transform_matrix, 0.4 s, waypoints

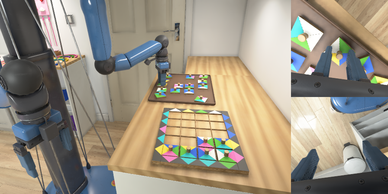R 258 -239 84, 0 0 -100, 0 100 0, 94. L 249 480 28, 0 0 -100, -68 74 1, 33. Base. Camera 672 -436 430, -46 77 -44, 87 48 -5
right matrix: -1.000 0.000 0.000 0.258 0.000 1.000 0.000 -0.239 0.000 0.000 -1.000 0.084; gripper: 0.094
left matrix: -0.735 -0.678 -0.005 0.249 -0.678 0.735 0.003 0.480 0.001 0.005 -1.000 0.028; gripper: 0.033
base: 0.000 0.000 0.000

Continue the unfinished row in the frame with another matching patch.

left matrix: -0.735 -0.678 -0.003 0.249 -0.678 0.735 0.005 0.481 -0.001 0.006 -1.000 0.025; gripper: 0.007
